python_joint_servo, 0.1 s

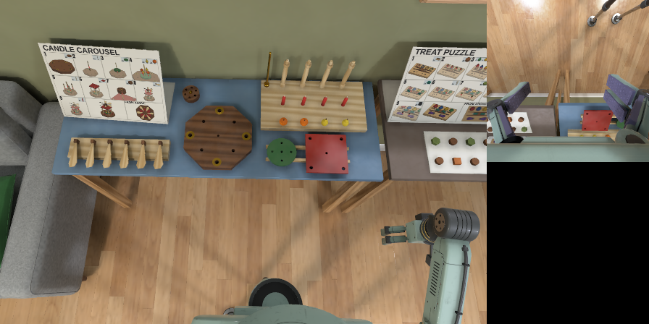R joints 118 103 -63 105 111 -112 -6, 414 -387 229, 0 0 -100, 0 100 0, 120. Torso joints 572. Base. Camera 281 80 1236, 33 1 -94, 3 -100 0
arm.servo_j([2.061, 1.798, -1.091, 1.829, 1.939, -1.957, -0.103])
arm.gripper.move(0.120)
torso.move(0.572)
base.move(0.000, 0.000, 0.000)

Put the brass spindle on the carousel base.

arm.servo_j([2.063, 1.797, -1.090, 1.828, 1.938, -1.957, -0.107])
base.move(0.025, 0.022, 0.001)
